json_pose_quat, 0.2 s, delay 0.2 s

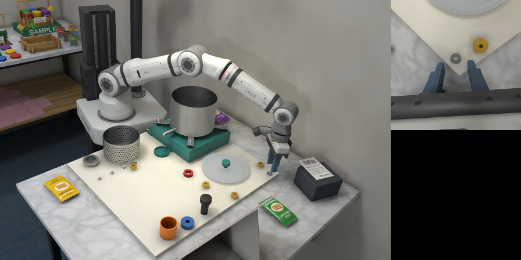R 669 377 55, -1 0 -100, -92 39 1, 37. Base. Camera 1401 -464 872, -70 46 -55, 50 86 9
{"arm": {"position": [0.669, 0.377, 0.055], "rotation": [0.004, 0.551, -0.834, 0.000], "gripper": 0.037}, "base": [0.000, 0.000, 0.000]}

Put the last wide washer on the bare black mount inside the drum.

{"arm": {"position": [0.670, 0.377, 0.049], "rotation": [0.002, 0.552, -0.834, 0.000]}}
